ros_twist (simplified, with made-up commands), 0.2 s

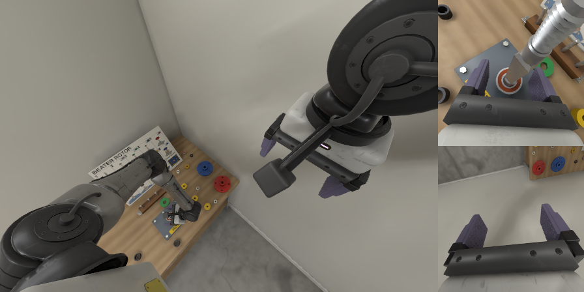R 379 27 742, 0 0 -100, 0 100 0, 94. L 131 342 64, -60 59 -54, 70 71 0, 70. Base. Camera 213 47 960, 41 37 -83, 67 -74 0

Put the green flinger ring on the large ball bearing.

right_twist: {linear: {x: 0.000, y: 0.000, z: 0.000}, angular: {x: 0.00, y: 0.00, z: 0.00}}
right_gripper: {position: 0.094}
left_twist: {linear: {x: 0.053, y: -0.050, z: 0.053}, angular: {x: 0.00, y: 0.00, z: 0.00}}
left_gripper: {position: 0.070}
cmd_vel: {linear: {x: 0.000, y: 0.000}, angular: {z: 0.00}}
